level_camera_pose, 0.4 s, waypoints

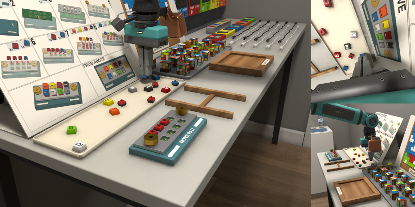R -27 252 803, 0 100 0, -80 0 60, 3. Camera 293, 0 40 92, 100 1 0
R493563451500600500420500560003

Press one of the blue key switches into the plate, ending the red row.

R497555434500600500402500518000
